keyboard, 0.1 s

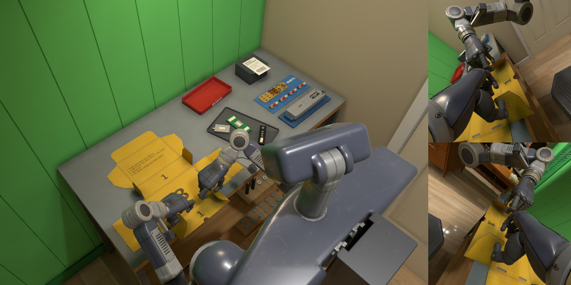R -22 1104 663, -13 99 -10, -75 -16 -64, 18, tips 17 24 106, 17 70 107, 6 44 72, -9 41 63, -21 39 58. L -114 1103 578, 12 99 12, -71 17 -69, 17, tips 17 -24 106, 17 -70 107, 6 -43 72, -10 -41 64, -21 -39 58. Base. Camera 1147, -1 77 64, 100 1 0

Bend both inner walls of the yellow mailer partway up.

R> d10 r11 w12 z7 thumb 0 -4 0 index -1 4 0 L> a12 r11 s9 z7 thumb 0 3 0 index -1 -3 1
